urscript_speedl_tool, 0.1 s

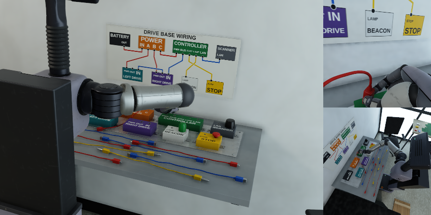R 64 667 1586, -26 66 70, 90 -11 43, 1, tips 16 31 103, 13 52 105, 6 38 53, -8 36 46. Base. Camera 735, 2 38 92, 100 -5 0

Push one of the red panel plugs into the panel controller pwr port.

speedl(in_tool([-0.001, -0.005, 0.001, -0.01, -0.20, -0.03]), a=5)
rq_move(255)
set_thumb([0.000, 0.000, 0.000])
set_index([0.000, 0.000, 0.000])
set_middle([0.000, 0.000, 0.000])
set_ring([0.000, 0.000, 0.000])
set_base([0.000, 0.000, 0.00])
